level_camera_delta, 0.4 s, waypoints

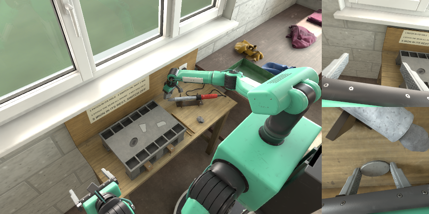R 84 1141 1089, -12 99 8, -64 -1 -77, 61. L -225 747 292, -62 43 65, 74 7 66, 110. Base. Camera 1155, 2 76 65, 100 -3 0

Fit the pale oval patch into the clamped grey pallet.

R500500501500500500495 L500500500
